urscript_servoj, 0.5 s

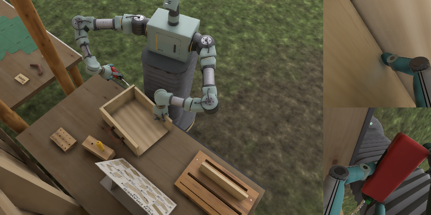R joints 92 72 -124 117 136 -93 -94, 233 -346 833, -53 20 -82, -77 29 57, 83, tips 0 -9 144, 64 44 147, -49 36 151. L joints 79 28 -102 116 -136 94 39, 398 91 808, 1 -1 -100, 92 -39 1, 8, tips 0 15 145, 5 -9 141, -5 -9 141. Torso joints 354. Base. Camera 1076 371 2141, -48 -19 -86, -40 91 2
servoj([1.6130, 1.2548, -2.1637, 2.0469, 2.3684, -1.6148, -1.6466]) # right
rq_move(106) # right
set_thumb([0.000, -0.009, 0.144]) # right
set_index([0.064, 0.044, 0.147]) # right
set_middle([-0.049, 0.036, 0.151]) # right
servoj([1.3743, 0.4968, -1.7814, 2.0269, -2.3707, 1.6417, 0.6813]) # left
rq_move(241) # left
set_thumb([0.000, 0.015, 0.145]) # left
set_index([0.005, -0.009, 0.141]) # left
set_middle([-0.005, -0.009, 0.141]) # left
set_torso([0.354])
set_base([0.000, 0.000, 0.0000])

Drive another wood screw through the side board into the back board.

servoj([1.6080, 1.2243, -2.1557, 2.0407, 2.3769, -1.6028, -1.6336]) # right
rq_move(133) # right
set_thumb([0.000, 0.023, 0.117]) # right
set_index([0.037, 0.016, 0.152]) # right
set_middle([-0.028, 0.009, 0.150]) # right
servoj([1.3491, 0.4923, -1.7955, 2.0050, -2.3841, 1.6242, 0.6795]) # left
rq_move(171) # left
set_thumb([0.000, -0.026, 0.110]) # left
set_index([-0.030, 0.017, 0.096]) # left
set_middle([0.030, 0.017, 0.095]) # left
set_base([0.000, 0.000, -0.0004])
